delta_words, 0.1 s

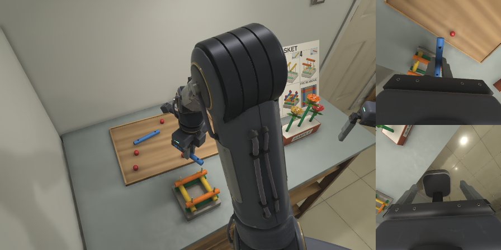R 524 508 439, 0 100 0, 96 0 -28, 110. L 25 607 459, 0 100 1, 65 -1 76, 15. Base. Camera 1557, 3 72 69, 100 -4 0

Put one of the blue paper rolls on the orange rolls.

R right 0 tipaway 0 L right 30 up 4 near 34 tipnear 1 cw 9 close 4 B500500500
